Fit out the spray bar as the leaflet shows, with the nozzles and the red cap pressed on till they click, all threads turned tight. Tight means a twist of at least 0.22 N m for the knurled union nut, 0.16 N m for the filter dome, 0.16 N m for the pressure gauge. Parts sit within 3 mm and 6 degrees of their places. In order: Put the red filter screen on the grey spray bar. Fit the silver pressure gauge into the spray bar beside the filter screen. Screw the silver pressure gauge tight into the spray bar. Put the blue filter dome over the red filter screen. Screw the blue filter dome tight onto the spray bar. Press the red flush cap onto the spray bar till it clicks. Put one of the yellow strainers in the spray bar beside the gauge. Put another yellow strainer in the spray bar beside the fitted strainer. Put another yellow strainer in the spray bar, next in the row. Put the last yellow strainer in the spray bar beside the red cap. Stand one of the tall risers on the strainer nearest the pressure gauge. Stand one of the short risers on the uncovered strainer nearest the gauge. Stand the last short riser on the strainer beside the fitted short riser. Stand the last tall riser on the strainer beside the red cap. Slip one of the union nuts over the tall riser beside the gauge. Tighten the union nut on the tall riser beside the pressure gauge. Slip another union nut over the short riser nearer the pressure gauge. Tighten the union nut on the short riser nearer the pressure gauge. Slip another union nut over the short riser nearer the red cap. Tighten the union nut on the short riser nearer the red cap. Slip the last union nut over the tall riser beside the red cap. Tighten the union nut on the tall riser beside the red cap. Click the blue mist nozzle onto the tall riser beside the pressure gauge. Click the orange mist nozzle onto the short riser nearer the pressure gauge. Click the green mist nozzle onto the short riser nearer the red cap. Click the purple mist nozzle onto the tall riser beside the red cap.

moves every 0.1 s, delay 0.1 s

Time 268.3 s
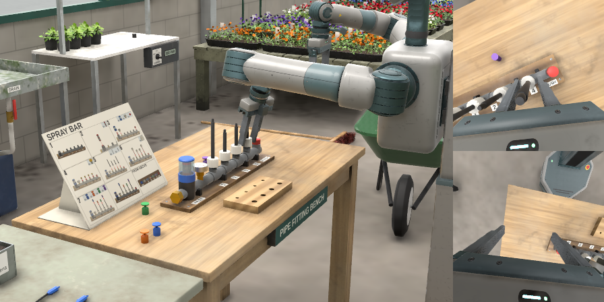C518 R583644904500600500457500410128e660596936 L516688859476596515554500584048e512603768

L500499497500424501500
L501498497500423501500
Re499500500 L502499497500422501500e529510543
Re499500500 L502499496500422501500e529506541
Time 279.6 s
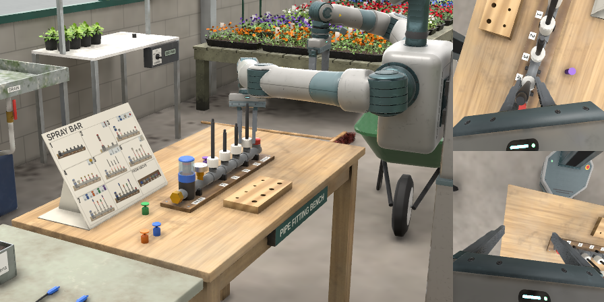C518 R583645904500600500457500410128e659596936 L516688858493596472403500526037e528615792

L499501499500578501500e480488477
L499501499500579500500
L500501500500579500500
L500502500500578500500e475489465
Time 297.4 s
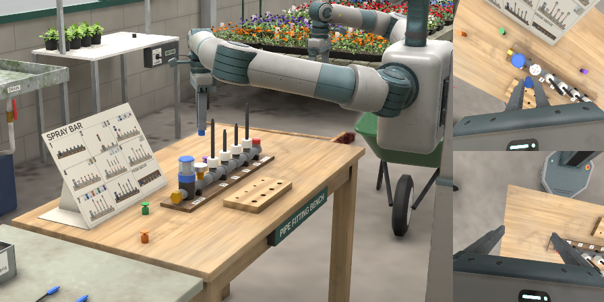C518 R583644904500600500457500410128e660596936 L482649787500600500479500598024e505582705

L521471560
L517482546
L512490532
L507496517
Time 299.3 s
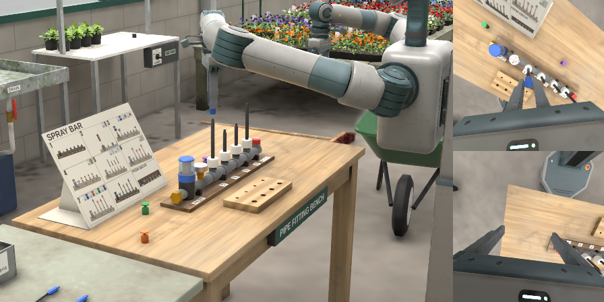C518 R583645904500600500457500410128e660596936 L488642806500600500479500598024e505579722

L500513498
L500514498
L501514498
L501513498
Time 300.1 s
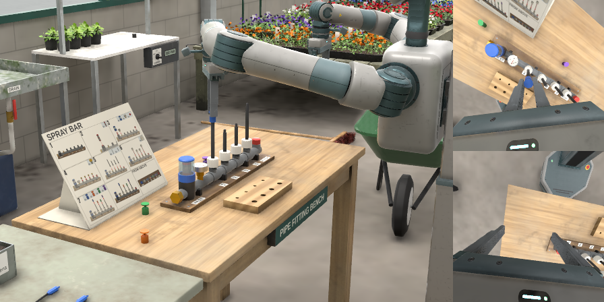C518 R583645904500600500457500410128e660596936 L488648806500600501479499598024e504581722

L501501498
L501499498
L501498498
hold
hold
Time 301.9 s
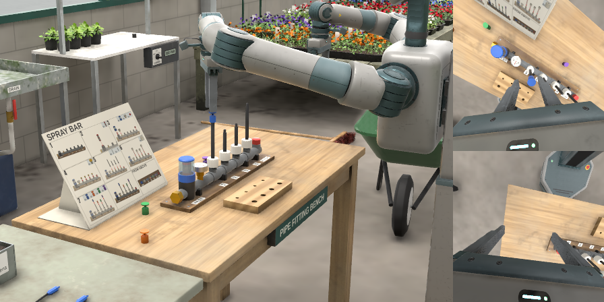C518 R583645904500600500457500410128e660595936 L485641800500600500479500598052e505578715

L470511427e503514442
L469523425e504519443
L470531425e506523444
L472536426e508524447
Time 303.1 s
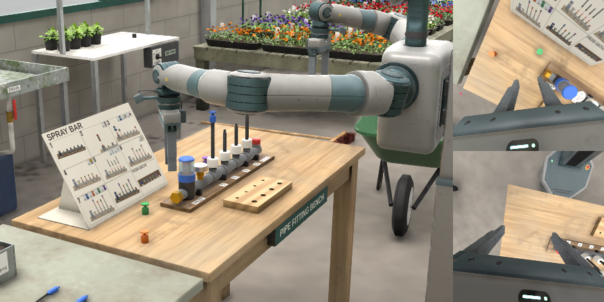C518 R583644904500600500457500410128e660596936 L458672731501600501479500598052e516600667

L472543430e509520482
L474542434e506517488
L477540439
L482534450
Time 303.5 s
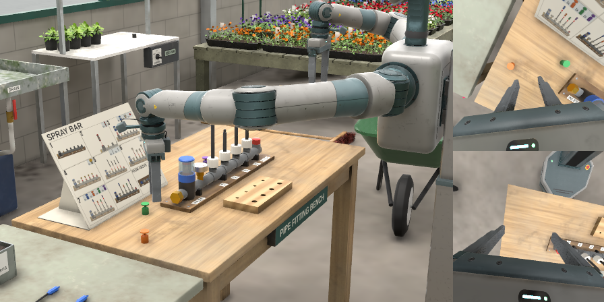C518 R583644903500600500457500410128e660595936 L449686709501600501479500598052e519606661

L487526465
L492516480
L496508490
L499503496
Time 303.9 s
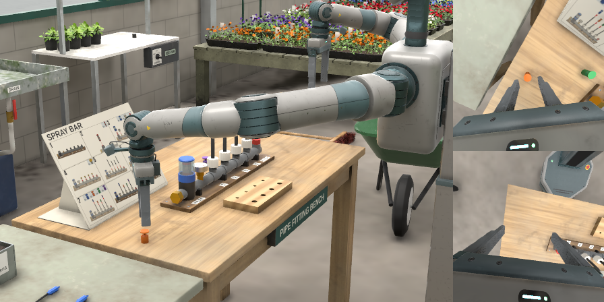C518 R583644903500600500457500410128e660596936 L444695698501600501479500598052e519609661

hold
hold
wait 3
L501498502
hold
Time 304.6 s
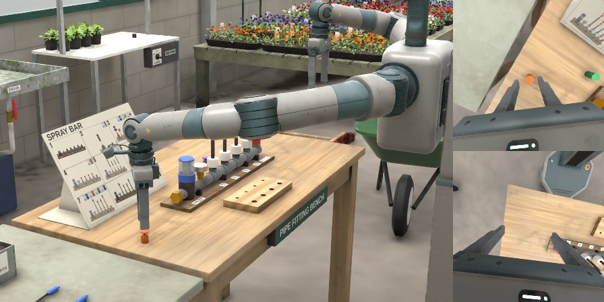C518 R583644903500600500457500410128e660596936 L444695697500600500479500598052e519609660

hold
hold
hold
L502502501
L502507501
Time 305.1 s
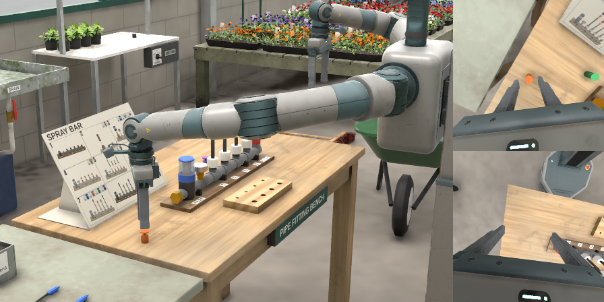C518 R583644904500600500457500410128e660596936 L444695698500600500479500598052e519609661

L502515501
L502520501
L502520500
L502516500
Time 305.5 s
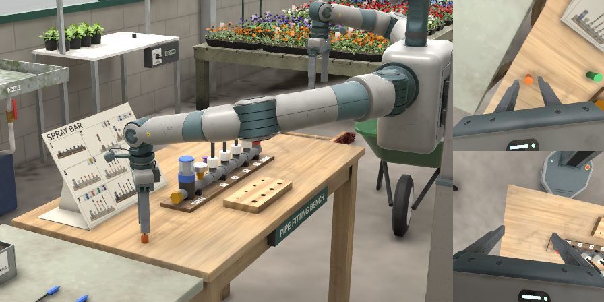C518 R583644904500600500457500410128e660596936 L444700698500600500479500598052e519612661

L501509500
L501504500500500500460
L501500500500500500460
L501499500500500500467
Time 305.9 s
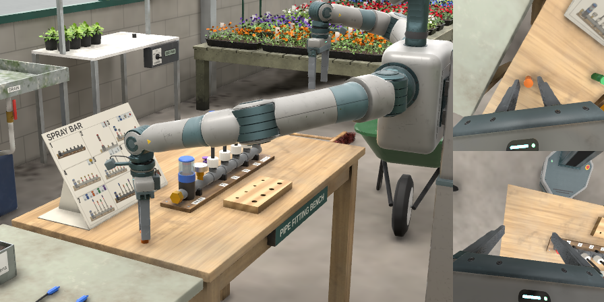C518 R583644903500600500457500410128e660596936 L444704698500600500479500598024e518613662

hold
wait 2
L502493500
L505485502
L516477510e505487491
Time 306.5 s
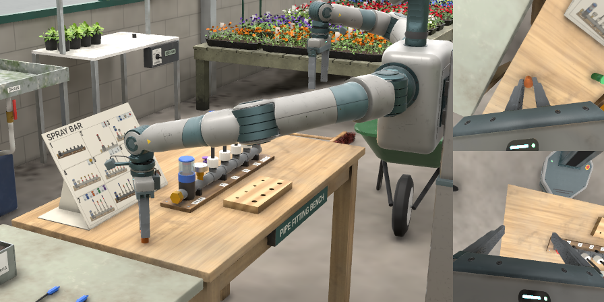C518 R583644904500600500457500410128e660596936 L445702698500600500479500598024e519612661

L530472520
L547469532
L560468540500500500500
L569469546
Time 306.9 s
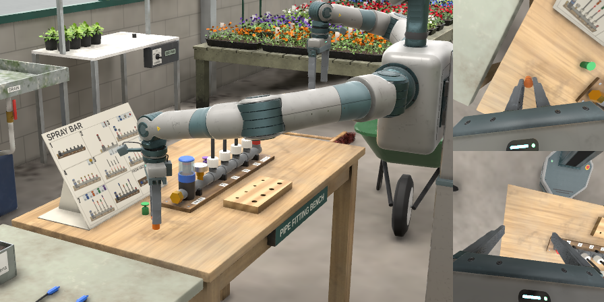C518 R583644903500600500457500410128e660596936 L457693707499600500479500598024e523608655

L573471548e509489489
L573473550e503488497
L572474553
L569474557
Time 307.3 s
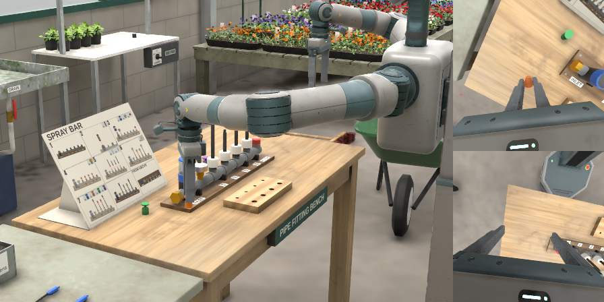C518 R583644904500600500457500410128e660596936 L482683726498600500479500598024e525604652

L564473561
L556473567e473485540
L548472573e467482554
L538472578e464479567
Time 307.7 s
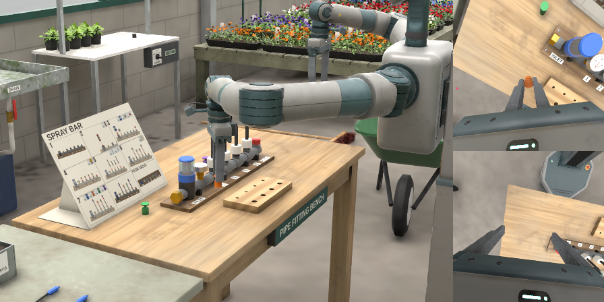C518 R583644904500600500457500410128e660595936 L497676744499600500479500598024e518600662

L529472582e465478575
L518472585e468479582
L509472586e473480585
L501474587e479480587
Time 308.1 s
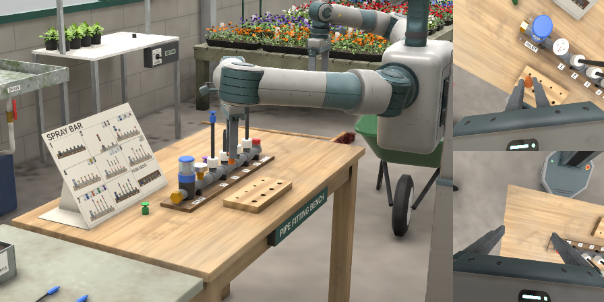C518 R583644904500600500457500410128e660596936 L504666775500600499479501598024e507592687

L495475587
L491476588
L489476587
L489479582
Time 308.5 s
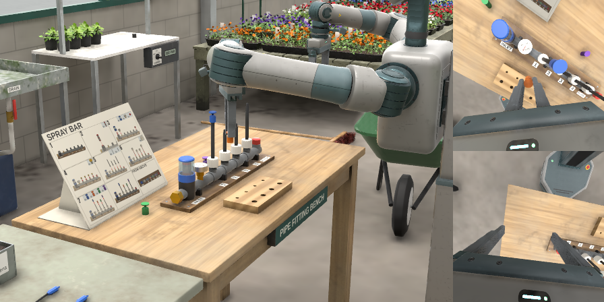C518 R583645904500600500457500410128e660596936 L501659800501600499479501598024e503587716

L490483574e505493575
L492489557
L495494539
L497498520
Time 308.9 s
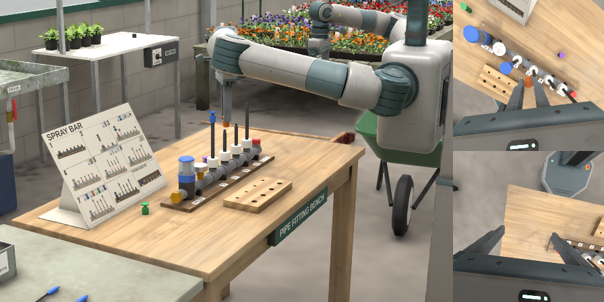C518 R583645904500600500457500410128e660595936 L498655821500600499479501598024e504585736

hold
hold
hold
hold
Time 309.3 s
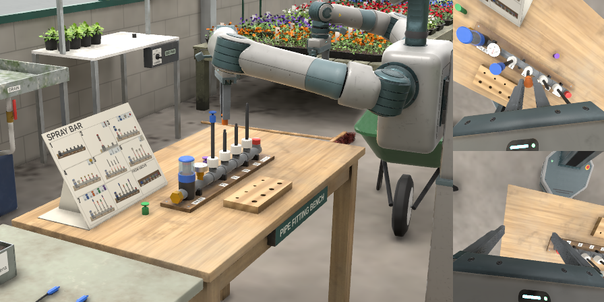C518 R583644904500600500457500410128e660595936 L498655823500600500479500598024e505585738

hold
hold
L500499498
L500499497
hold
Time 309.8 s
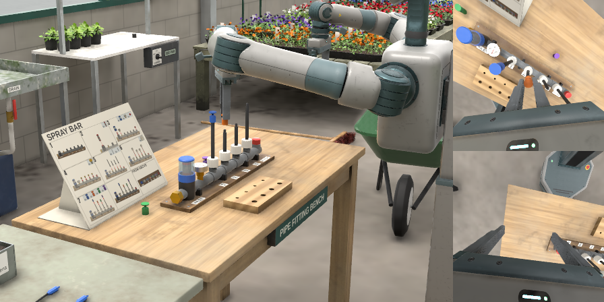C518 R583645904500600500457500410128e660595936 L498655823500600500479500598024e505586738

hold
L500499498
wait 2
L501503498
L501506498
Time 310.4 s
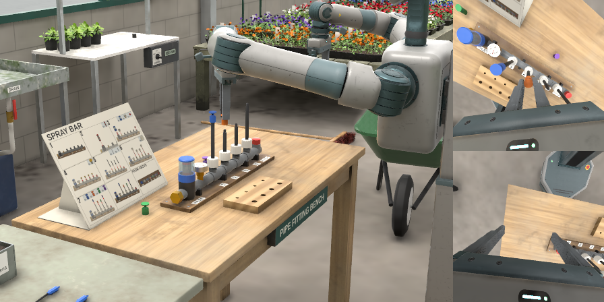C518 R583645904500600500457500410128e660595936 L497655823500600500479500598024e505586738

L501510499
L500512499
L500514499
L500515499
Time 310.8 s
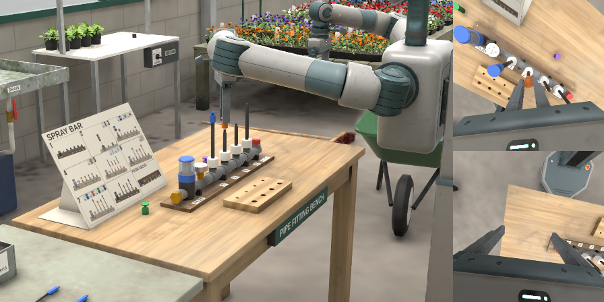C518 R583645904500600500457500410128e660595936 L497659823500600500479500598024e504588738

L501513498
L501513499
hold
hold
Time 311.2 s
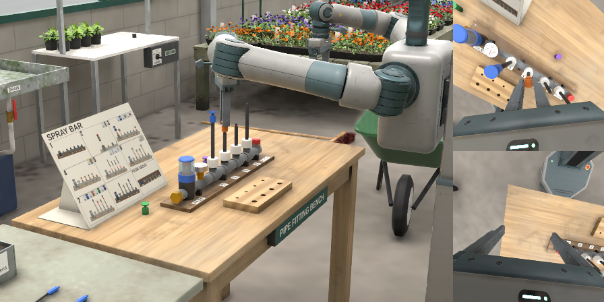C518 R583644904500600500457500410128e660595936 L498662823499600500479500598024e504590738

L500504499
L500501499
L500499499
L501498499
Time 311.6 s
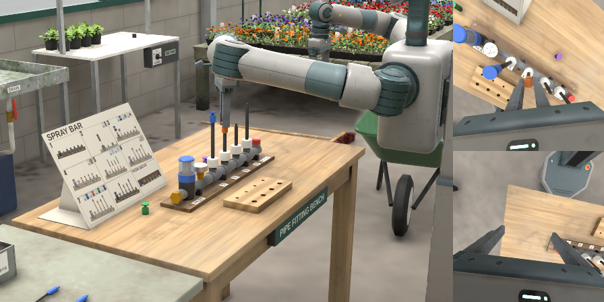C518 R583645904500600500457500410128e660595936 L497662823500600500479500598024e504590738

hold
hold
hold
hold
L501498499500500500528
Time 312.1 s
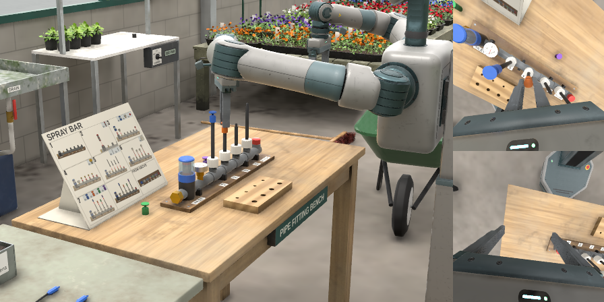C518 R583645904500600500457500410128e660595936 L497662823500600500479500598024e504590738

hold
hold
L500499498
L500496498
L500489498e502492501
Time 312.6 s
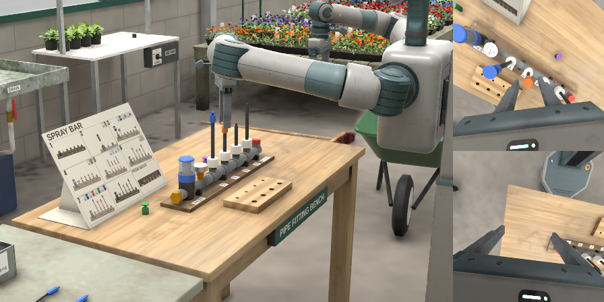C518 R583645904500600500457500410128e660595936 L498661823500600500479500598052e504590738

L500475498
L499457497
L495443492
L490437484e506471490
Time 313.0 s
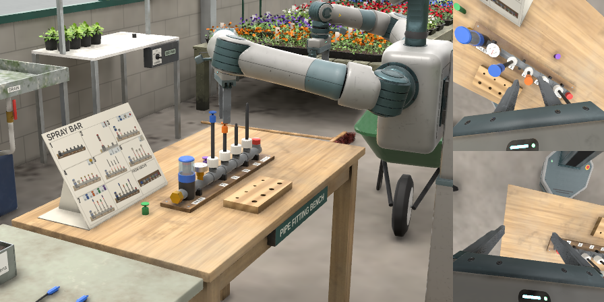C518 R583645904500600500457500410128e660595936 L497653823500600500479500598052e505583738

L481445473e504475482
L472461462e501484473
L464485453e497498464
L458509445e494511458
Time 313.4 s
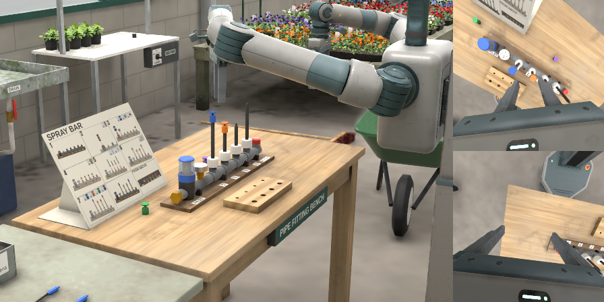C518 R583645904500600500457500410128e660595936 L491636815500600500479500598052e506577729

L455528442e492523456
L454541441e493528455
L455547442e494531458
L456550443e495532463
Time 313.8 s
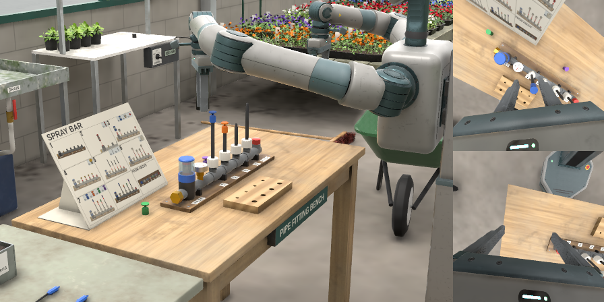C518 R583645904500600500457500410128e660595936 L476645797500600500479500598052e504584714

L457551443e497532465
L456552444e499531468
L456552444
L457553444
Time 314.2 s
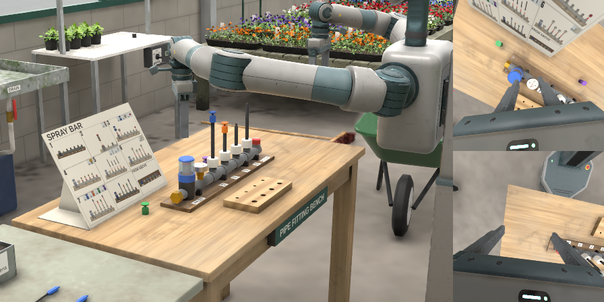C518 R583645904500600500457500410128e660596936 L462662778500600500479500598052e503594703

L458553444
L459554444e501530483
L462553447e500529489
L466551452e501527492
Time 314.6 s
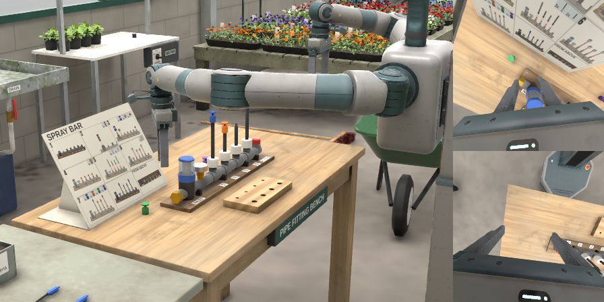C518 R583644904500600500457500410128e660595936 L448680761501600500479500598052e504604696

L474543460
L482532471
L489520482
L495510491
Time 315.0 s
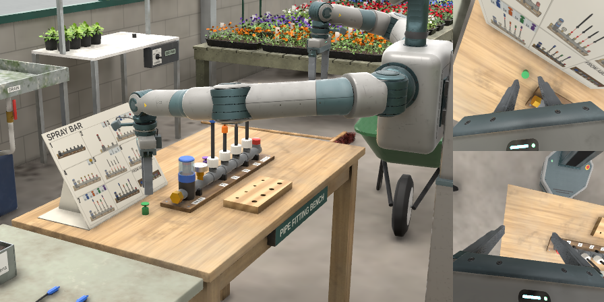C518 R583644904500600500457500410128e660596936 L440693748501600500479500598052e504611694

hold
hold
hold
hold
hold
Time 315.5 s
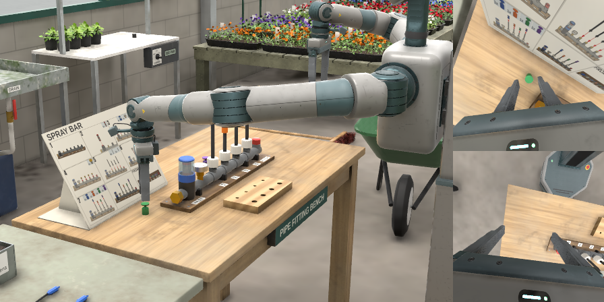C518 R583644904500600500457500410128e660596936 L439695747500600500479500598052e504611694

hold
L501498501
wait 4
L502503499
L502508499
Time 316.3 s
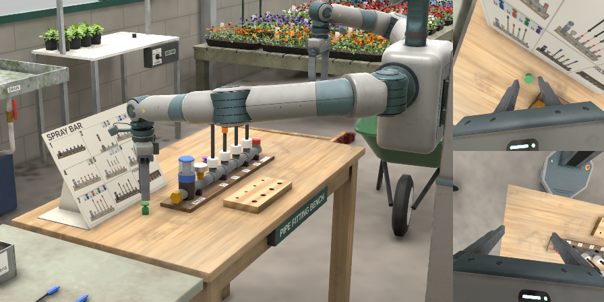C518 R583644904500600500457500410128e660596936 L439695747500600500479500598052e504611694

L502516499
L501521499
L501521500
L501516500
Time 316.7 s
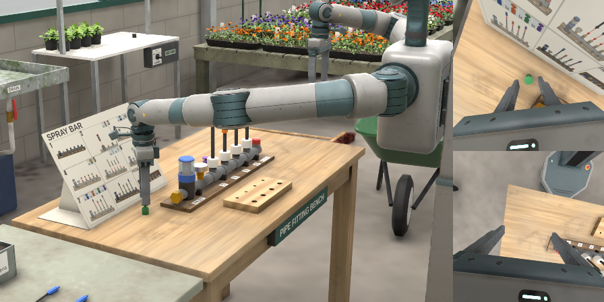C518 R583644904500600500457500410128e660596936 L439700747500600500479500598052e504615695

L501509500
L501504499500500500460
L501500500500500500460
L501499500500500500470
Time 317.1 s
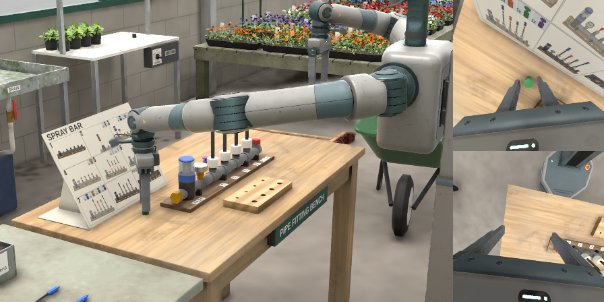C518 R583644904500600500457500410128e660596936 L439704747500600500479500598024e504616695

hold
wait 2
L501493500
L502485503
L506474515e499486506
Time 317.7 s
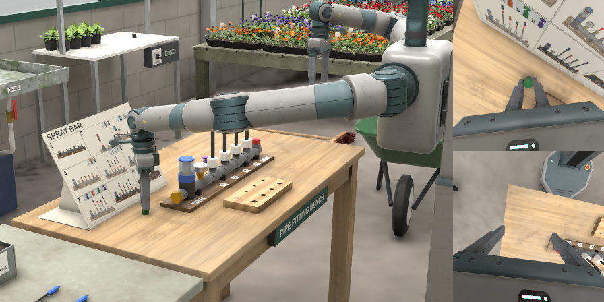C518 R583644904500600500457500410128e660596936 L439703747500600500479500598024e504615695

L511466530e497481514
L517460549e494479526
L521457562e493480537
L524457570e493479545
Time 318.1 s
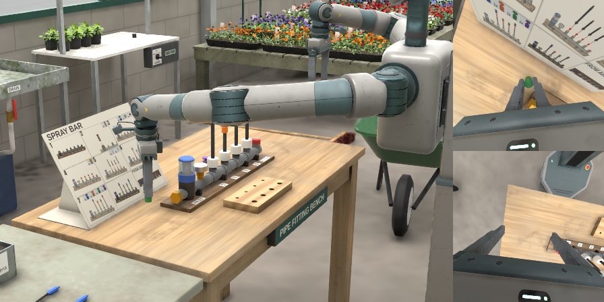C518 R583644904500600500457500410128e660596936 L442692758500600500479500598024e503609701

L526458574e495480549
L528459575e497479552
L532459574
L536460571
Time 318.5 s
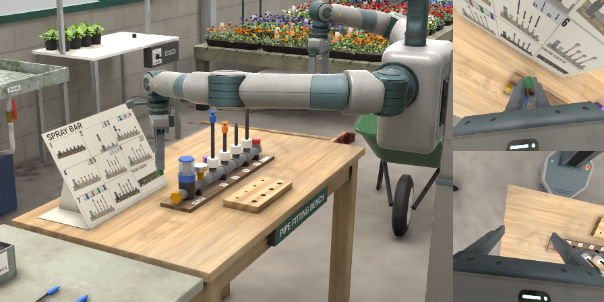C518 R583645904500600500457500410128e660596936 L450679782500600500479500598024e501602716

L540459569
L546460565e505478546
L550459562e507476544
L556460557e508476542
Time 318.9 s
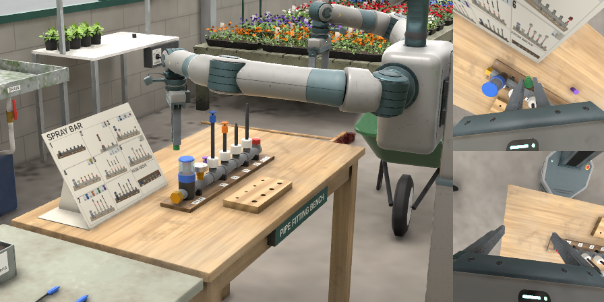C518 R583644904500600500457500410128e660595936 L463666805500600500479500598024e502594730

L560460554e510476539
L564461550e511478537
L566463547e513477537
L568470545e514480538
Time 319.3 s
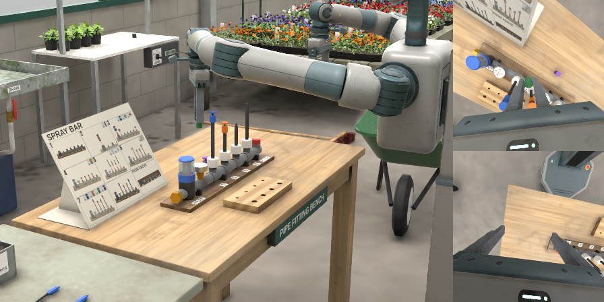C518 R583645904500600500457500410128e660595936 L482654823499600500479500598024e505586742

L567479544e515484539
L558495537
L545511529
L529521517
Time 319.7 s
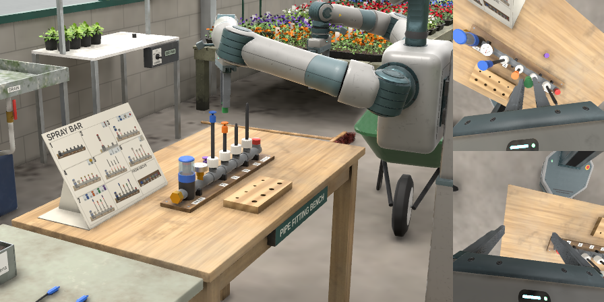C518 R583645904500600500457500410128e660595936 L503649838499600499479501598024e509582753

L515522509
L507516502
hold
hold
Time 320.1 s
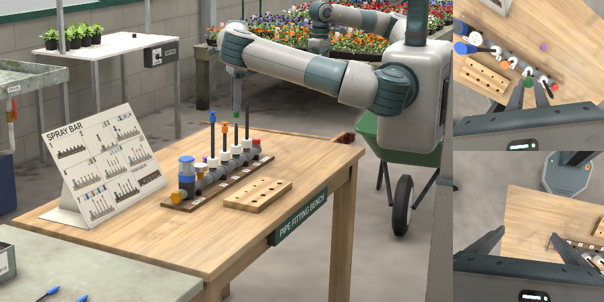C518 R583645904500600500457500410128e660595936 L507655841500600499479501598024e509586756

hold
L500499499
hold
L500501499
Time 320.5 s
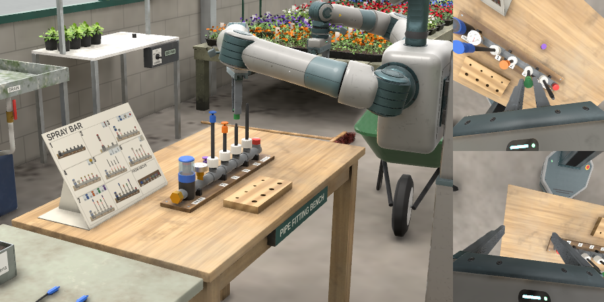C518 R583645904500600500457500410128e660595936 L507655841500600500479500598024e509586756

L500504498
L500508498
L500511498
L501513498
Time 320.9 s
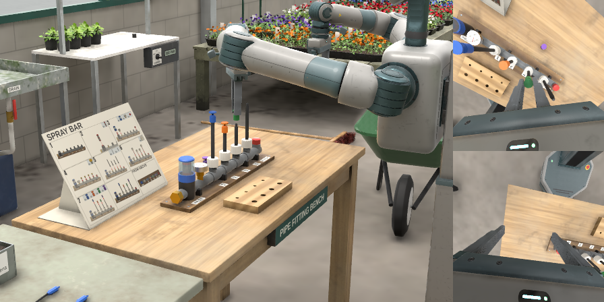C518 R583645904500600500457500410128e660595936 L507657841500600500479500598024e509587756

L501514499
L501513499
L501513498e500505502
L501512498e500505502
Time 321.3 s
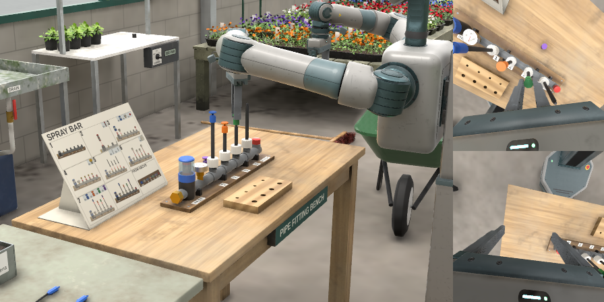C518 R583644904500600500457500410128e660595936 L507660841500600500479500598024e508589756

hold
L500508498
L500502498
L500500498
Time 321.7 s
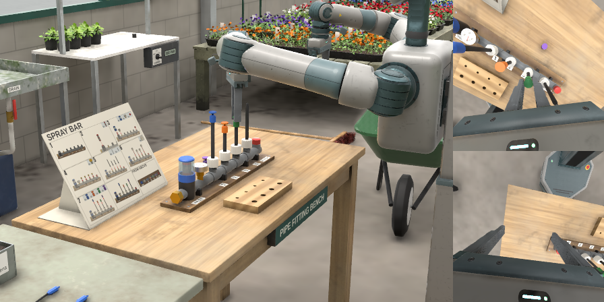C518 R583645904500600500457500410128e660595936 L507662841500600500479500598024e508589756

L501498498
L501497498
hold
hold
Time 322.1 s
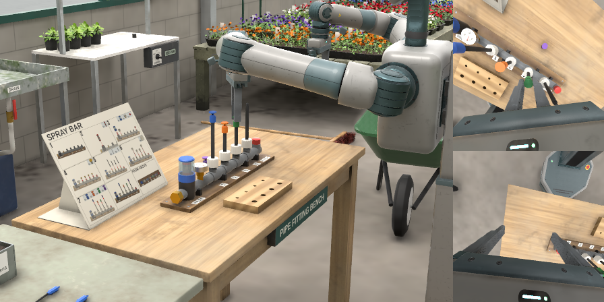C518 R583645904500600500457500410128e660595936 L507662841500600500479500598024e508589756

L501497498500500500528
hold
hold
hold
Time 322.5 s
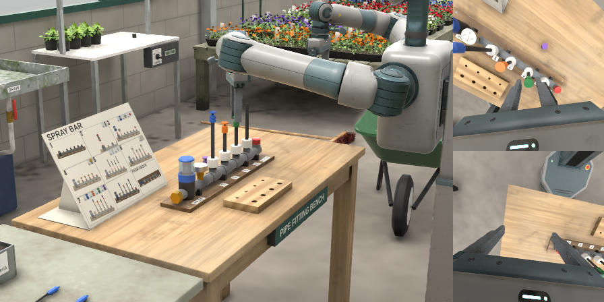C518 R583644904500600500457500410128e660595936 L507661841500600500479500598052e508589756

L500499499
L500493499
L499485500
L491479505
